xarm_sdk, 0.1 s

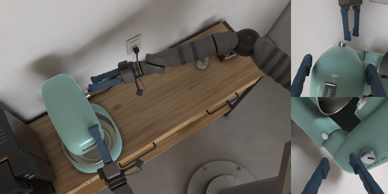R 859 -78 329, 79 57 -24, -34 73 59, 48. L 753 102 364, 73 -68 6, 5 -4 -100, 124. Camera 513 258 1255, 14 -36 -92, -93 -38 1
right.set_servo_cartesian([858.6, -78.2, 329.2, 111.7, 50.3, 142.7])
right.set_gripper_position(329)
left.set_servo_cartesian([753.0, 101.6, 363.7, -86.3, 0.4, -132.6])
left.set_gripper_position(850)

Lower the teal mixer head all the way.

right.set_servo_cartesian([848.6, -75.5, 341.5, 105.2, 53.3, 142.9])
left.set_servo_cartesian([751.2, 103.6, 361.3, -85.3, 0.4, -133.1])
